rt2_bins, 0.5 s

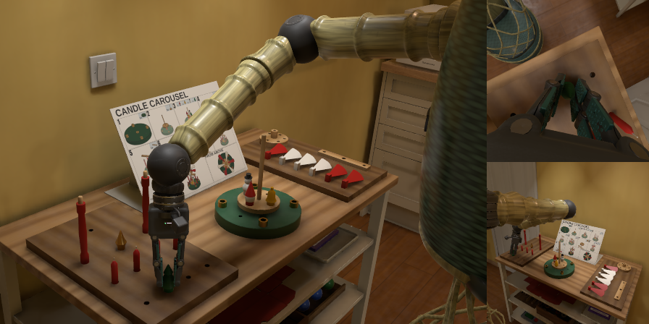R 637 88 62, -14 22 -97, 85 53 0, 22. Base. Camera 143 893 752, 36 -84 -41, -91 -41 6

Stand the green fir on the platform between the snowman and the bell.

0 104 96 163 128 128 115 255 128 128 128
